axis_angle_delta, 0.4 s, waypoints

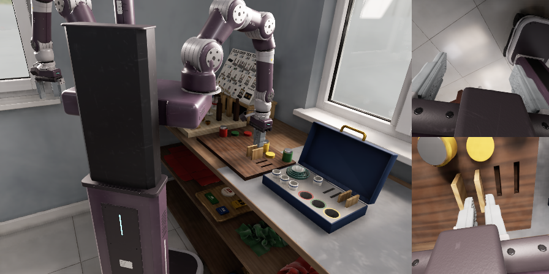R 327 -389 95, 0 0 -100, -75 -66 0, 17. L 204 517 258, 0 0 -100, 0 -100 0, 94. Base. Camera -825 -400 645, 89 19 -42, 22 -97 3

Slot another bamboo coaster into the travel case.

right position: 0.0 0.0 -4.0
left position: 0.0 0.0 0.0
base: 0.0 0.0 0.0
